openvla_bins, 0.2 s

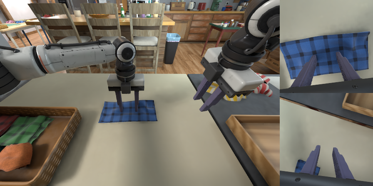R 209 32 380, 0 62 79, 17 78 -61, 36. L -50 69 500, 0 77 64, 100 -1 2, 56. Base. Head 0 40. Camera 1174, 0 -77 -64

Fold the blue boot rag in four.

128 128 128 128 128 128 71 128 132 131 128 128 128 111 128 128 128 128 128
